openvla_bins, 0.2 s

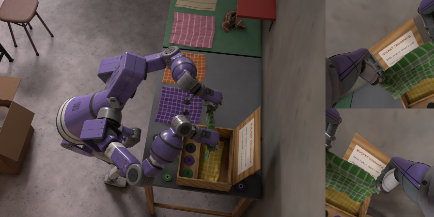R 215 156 1553, 18 50 84, 97 2 -23, 0, tips 15 30 124, 20 43 123, 4 45 125, -13 47 122. L 240 -1 1642, 18 50 85, -97 -3 23, 0, tips 15 -32 124, 21 -46 124, 4 -45 125, -12 -47 122. Base. Camera 2583, -1 -49 -87

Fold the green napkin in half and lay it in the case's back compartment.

127 139 122 128 128 128 1 128 128 128 128 128 128 128 128 128 128 128 128 126 139 122 128 128 128 0 128 128 128 128 128 128 128 128 128 128 128 128 128 128 128
